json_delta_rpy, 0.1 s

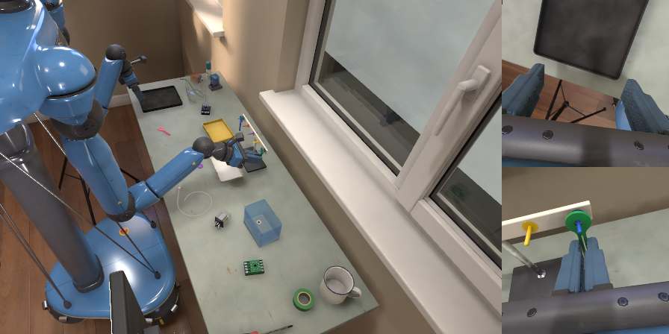R 602 -204 114, 87 -16 -46, -18 -98 0, 8. L 343 424 101, 27 21 -94, 1 -98 -21, 94. Base. Camera 88 -947 1007, 38 58 -72, 87 -50 6

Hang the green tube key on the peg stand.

{"right": {"grip": 0.34}}
